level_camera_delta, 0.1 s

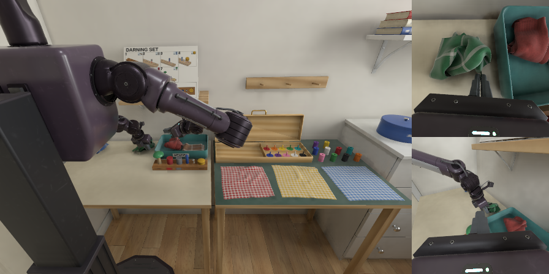R -220 448 899, -82 34 45, 46 -7 89, 0. L -385 641 1036, 15 91 38, 98 -8 -20, 2. Base. Camera 1482, -1 48 88, 100 2 0

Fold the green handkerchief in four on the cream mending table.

R500500500 L498494496500500500503 B500500500
